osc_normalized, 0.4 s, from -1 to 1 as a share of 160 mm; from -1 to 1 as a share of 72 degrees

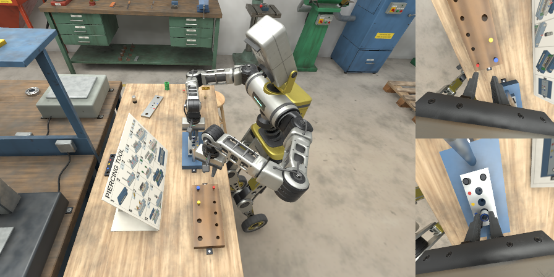R 402 -69 81, 0 0 -100, 97 -26 0, 18. L 419 219 176, 0 1 -100, 70 -71 0, 29. Base. Camera 631 694 921, -26 -64 -73, -95 32 5

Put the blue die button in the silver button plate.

[-0.002, 0.006, -0.035, 0.000, 0.000, 0.000, 1.00, 0.000, 0.000, 0.000, 0.000, 0.000, 0.000, 0.48, 0.000, 0.000, 0.000]
